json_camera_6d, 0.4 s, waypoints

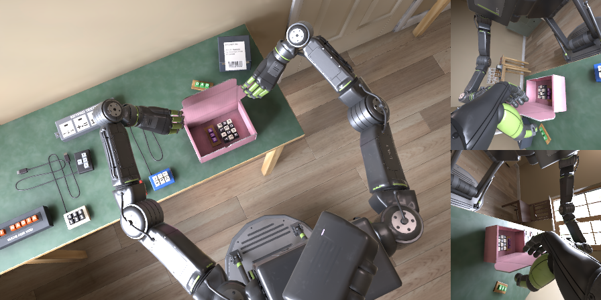R 97 -211 1232, -47 7 88, -33 91 -25, 50, tips 14 15 124, 21 79 125, 4 79 125, -12 80 122, -27 82 109. L -180 -91 1205, 21 -22 95, -93 -36 12, 50, tips 15 -14 125, 21 -79 126, 4 -79 125, -12 -80 122, -28 -82 109. Base. Camera 1349, -2 -26 -96
{"right": {"position": [0.097, -0.211, 1.232], "rotation": [0.821, 0.403, 0.404, -0.325, 0.912, -0.249], "gripper": 0.050, "thumb": [0.014, 0.015, 0.124], "index": [0.021, 0.079, 0.125], "middle": [0.004, 0.079, 0.125], "ring": [-0.012, 0.080, 0.122], "little": [-0.027, 0.082, 0.109]}, "left": {"position": [-0.180, -0.091, 1.205], "rotation": [-0.315, 0.907, 0.280, -0.926, -0.359, 0.118], "gripper": 0.050, "thumb": [0.015, -0.014, 0.125], "index": [0.021, -0.079, 0.126], "middle": [0.004, -0.079, 0.125], "ring": [-0.012, -0.080, 0.122], "little": [-0.028, -0.082, 0.109]}, "base": [0.000, 0.000, 0.000]}

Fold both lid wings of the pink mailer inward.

{"right": {"position": [0.074, -0.203, 1.271], "rotation": [0.805, 0.441, 0.396, -0.373, 0.896, -0.241], "gripper": 0.050, "thumb": [0.015, 0.014, 0.124], "index": [0.021, 0.079, 0.125], "middle": [0.004, 0.079, 0.125], "ring": [-0.012, 0.080, 0.122], "little": [-0.027, 0.082, 0.109]}, "left": {"position": [-0.164, -0.102, 1.249], "rotation": [-0.291, 0.918, 0.269, -0.938, -0.329, 0.108], "gripper": 0.050, "thumb": [0.015, -0.014, 0.125], "index": [0.021, -0.080, 0.126], "middle": [0.004, -0.079, 0.125], "ring": [-0.012, -0.080, 0.122], "little": [-0.027, -0.082, 0.109]}, "base": [0.000, 0.000, 0.000]}
